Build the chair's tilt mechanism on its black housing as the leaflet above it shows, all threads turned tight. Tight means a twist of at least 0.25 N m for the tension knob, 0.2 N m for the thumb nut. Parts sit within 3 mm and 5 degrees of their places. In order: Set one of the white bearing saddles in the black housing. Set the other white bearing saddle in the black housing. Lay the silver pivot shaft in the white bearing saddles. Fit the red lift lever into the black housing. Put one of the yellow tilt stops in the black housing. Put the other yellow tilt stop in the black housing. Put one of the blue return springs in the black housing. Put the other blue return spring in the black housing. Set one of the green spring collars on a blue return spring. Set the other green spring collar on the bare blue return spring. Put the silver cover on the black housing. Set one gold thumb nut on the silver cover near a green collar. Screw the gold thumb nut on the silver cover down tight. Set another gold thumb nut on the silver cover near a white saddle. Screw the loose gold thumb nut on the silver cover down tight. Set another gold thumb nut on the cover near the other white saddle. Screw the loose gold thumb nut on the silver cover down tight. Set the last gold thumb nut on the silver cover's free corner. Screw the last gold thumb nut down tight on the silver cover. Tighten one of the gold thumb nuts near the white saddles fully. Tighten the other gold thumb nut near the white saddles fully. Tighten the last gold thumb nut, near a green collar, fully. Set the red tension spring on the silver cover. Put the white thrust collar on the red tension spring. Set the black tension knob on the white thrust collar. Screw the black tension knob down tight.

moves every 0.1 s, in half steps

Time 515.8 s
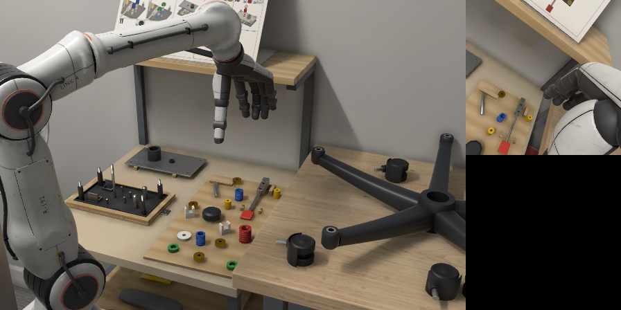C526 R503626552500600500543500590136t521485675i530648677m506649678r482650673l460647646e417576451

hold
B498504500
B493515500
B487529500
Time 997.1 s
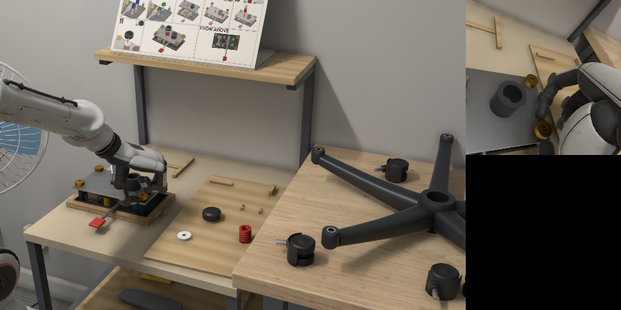C526 R445682559503600503583496556011t511543655i539587657m509563603r486559591l469557582e379576449

Rt495507500i503493499
Rt502508499i497493498
Rt505508499i495493498
Rt506505499
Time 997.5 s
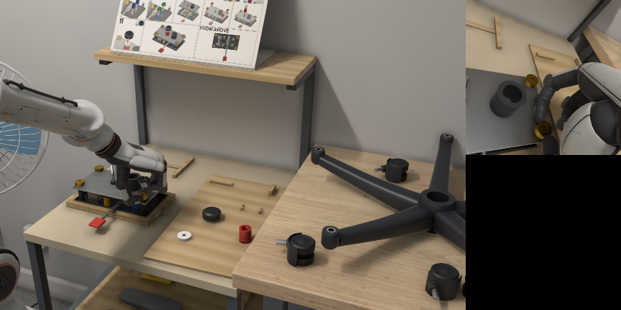C526 R445682559503600503583496556001t510550655i538580656m509563603r486559591l469557582e379576449

Rt505503499i497497499
Rt506502498i496498498
Rt507501498i495498498
Rt509501498i494498498
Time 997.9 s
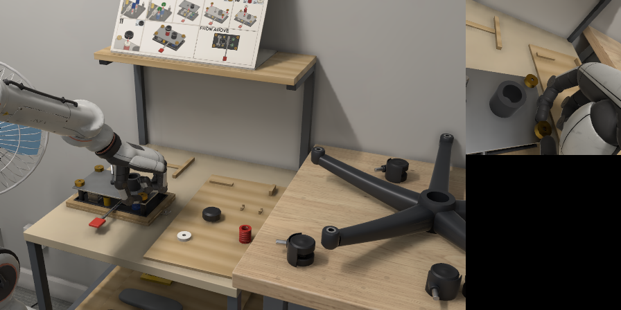C526 R445682559503600503583496556005t514547654i534583657m509563603r486559591l469557582e379576449

Rt510502498i494498498
Rt510503498i494497498
Rt509504498i495497498
Rt507505498
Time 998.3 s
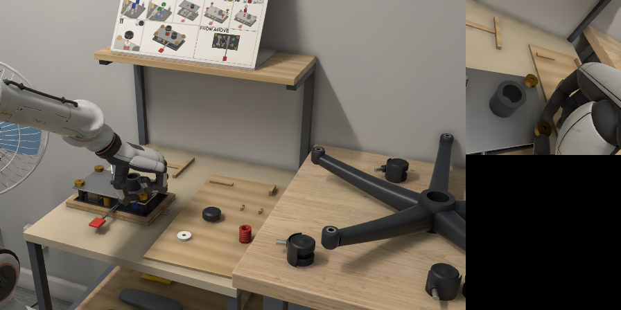C526 R445682559503600503583496556009t523544654i526585657m509563603r486559591l469557582e379576449

Rt504499500i498502500
Rt502496500i499505500
Rt501495500i499505500
Rt496496500i503503500
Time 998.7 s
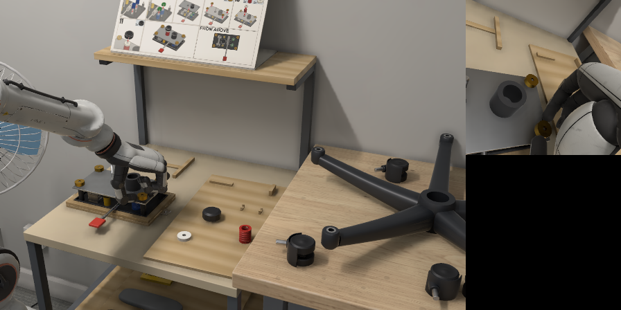C526 R445682559503600503583496556016t526540654i525590657m509563603r486559591l469557582e379576449

Rt489500500i509500500
Rt485504500i514496500
Rt486506500i513494500
Rt493507500i507493500
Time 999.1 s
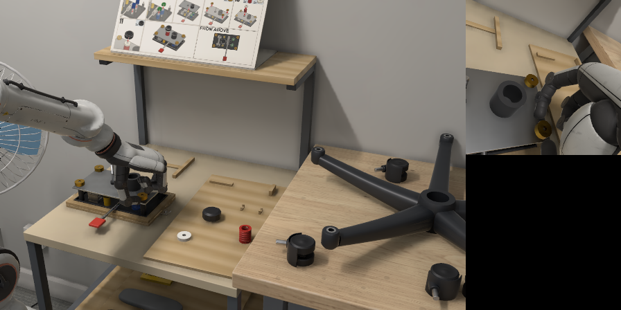C526 R445682559503600503583496556009t509544654i541586657m509563603r486559591l469557582e379576449

Rt500507500i500493499
Rt505508499i496492498
Rt506506499i495494498
hold
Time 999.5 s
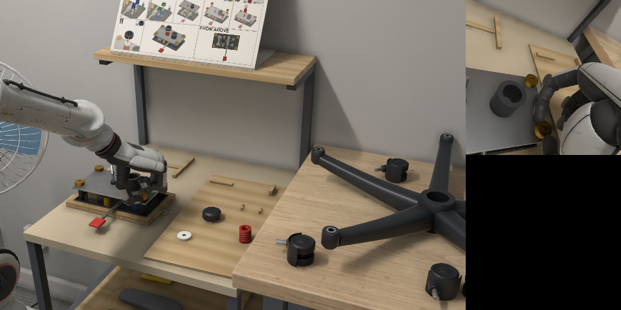C526 R445682559503600503583496556001t511550655i538580657m509563603r486559591l469557582e379576449

Rt505502499i496498498
Rt506502499i495498498
Rt508501498i494499498
Rt510502498i494498498
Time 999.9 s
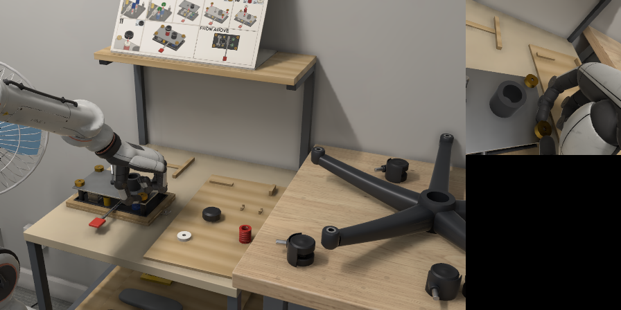C526 R445682559503600503583496556005t515547655i533583657m509563603r486559591l469557582e379576449

Rt510502498i494498498
Rt510504498i494497498
Rt508505498
Rt504499500i497501500
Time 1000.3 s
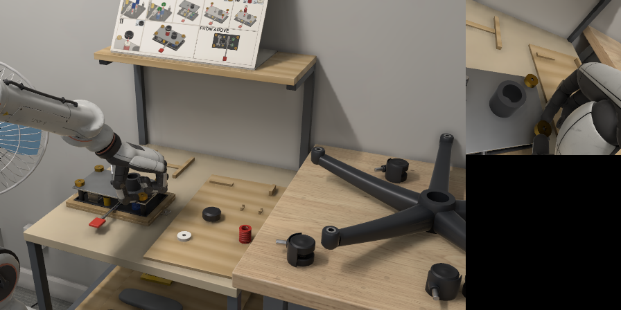C526 R445682559503600503583496556009t524544655i526586657m509563603r486559591l469557582e379576449

Rt503497500i499503500
Rt502495500i499505500
Rt499496500i501504500
Rt492498500i507502500
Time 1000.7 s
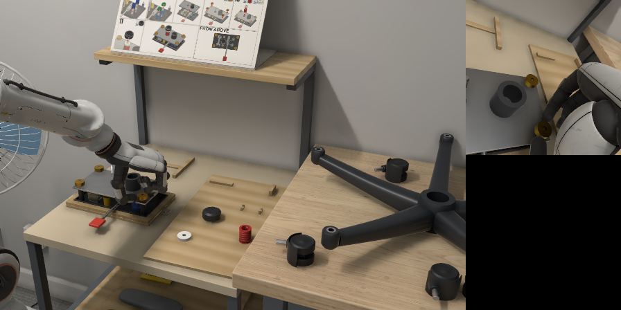C526 R445682559503600503583496556016t525539655i526591657m509563603r486559591l469557582e379576449

Rt486503500i513497500
Rt484506500i514494500
Rt490507500i509493500
Rt497507499i502494499
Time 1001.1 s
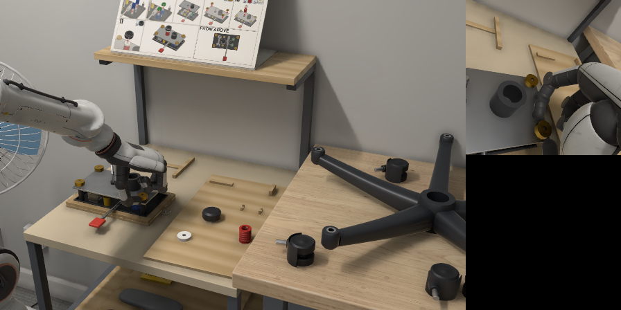C526 R445682559503600503583496556007t508546655i541584657m509563603r486559591l469557582e379576449

Rt503507499i496493498
Rt505507499i495493498
Rt505504500
Rt505503499i497497498
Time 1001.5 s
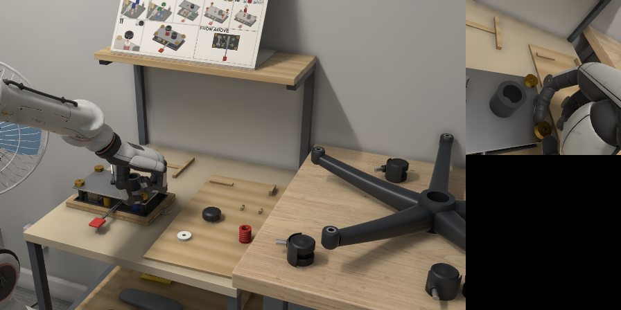C526 R445682559503600503583496556001t511550655i538580657m509563603r486559591l469557582e379576449

Rt506502499i496498498
Rt508501498i495499498
Rt509501498i493499498
Rt510502498i493498498
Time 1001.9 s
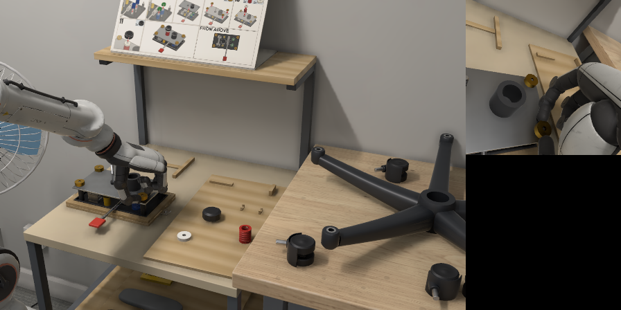C526 R445682559503600503583496556007t517546654i532584657m509563603r486559591l469557582e379576449

Rt510503498i494497498
Rt509504498i496496498
Rt507505498
Rt503498500i498502500
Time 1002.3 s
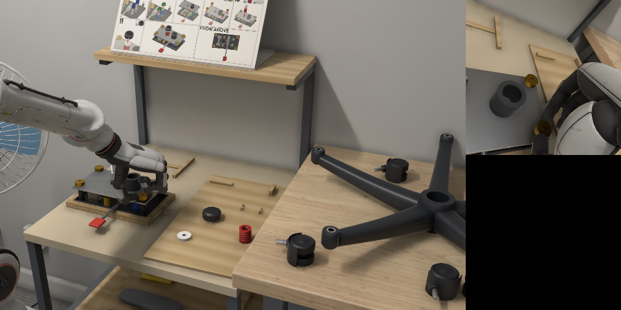C526 R445682559503600503583496556009t525544654i526585657m509563603r486559591l469557582e379576449

Rt502495500i499505500
Rt500495500i499505500
Rt495497500i504503500
Rt488501500i510499500
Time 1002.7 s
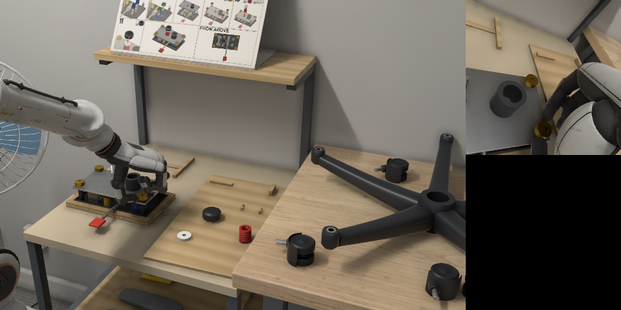C526 R445682559503600503583496556016t523539654i528590657m509563603r486559591l469557582e379576449

Rt484505500i514495500
Rt486506500i512494500
Rt494507500i505494499
Rt502507500i499493499
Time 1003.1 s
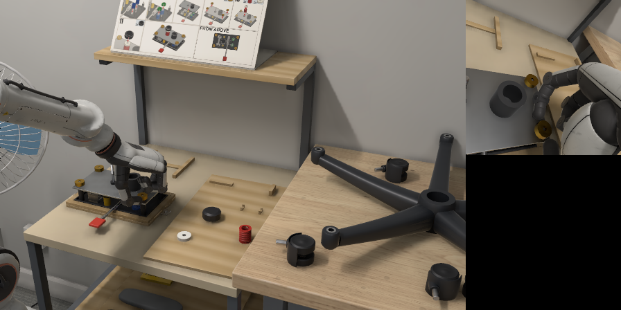C526 R445682559503600503583496556005t508547654i541583656m509563603r486559591l469557582e379576449

Rt506508499i496492498
Rt506505499i496495499
hold
Rt506502499i496498499
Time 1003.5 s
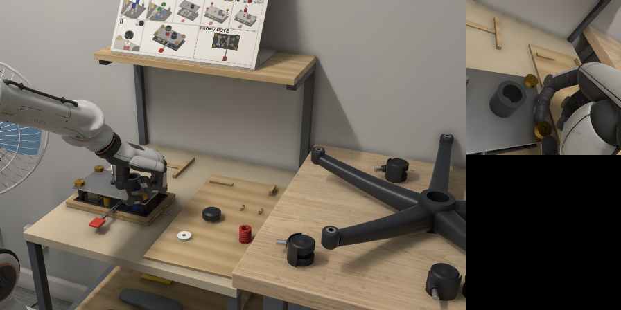C526 R445682559503600503583496556001t511549655i538580657m509563603r486559591l469557582e379576449

Rt507502499i495498498
Rt509501499i494499498
Rt509502498i493498498
Rt510503498i494497498
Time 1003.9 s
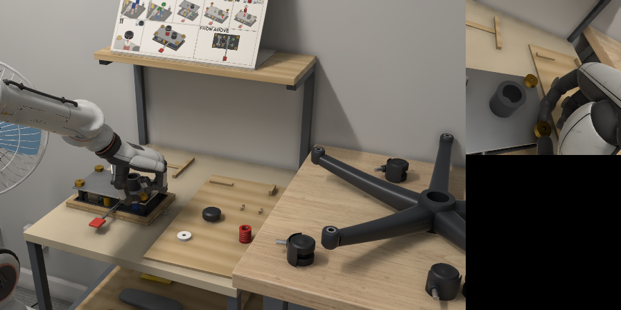C526 R445682559503600503583496556007t518545655i530584657m509563603r486559591l469557582e379576449

Rt509504498i494496498
Rt508505498i497496498
Rt504499500i498501500
Rt502497500i499504500
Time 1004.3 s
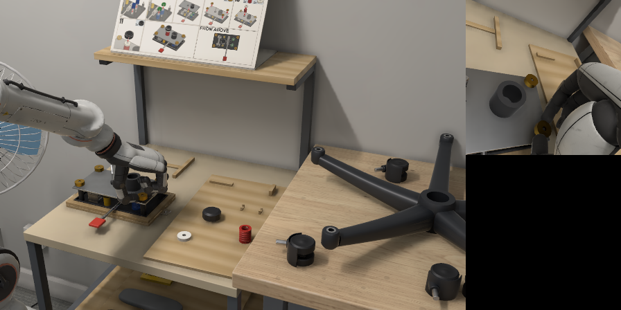C526 R445682559503600503583496556010t525543655i525586657m509563603r486559591l469557582e379576449

Rt501495500i499505500
Rt498496500i502504500
Rt491499500i508501500
Rt485503500i513497500
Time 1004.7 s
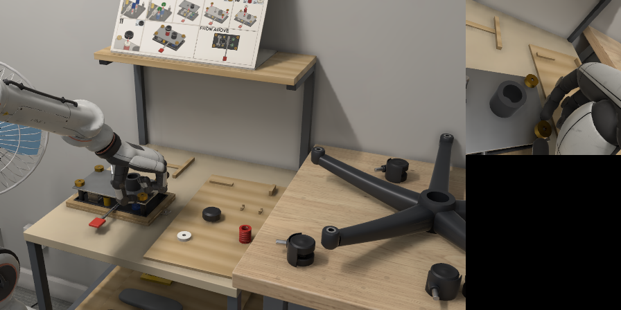C526 R445682559503600503583496556016t519540655i531590657m509563603r486559591l469557582e379576449

Rt485506500i514494500
Rt491507499i508494499
Rt499507499i501493499
Rt504508499i496492498
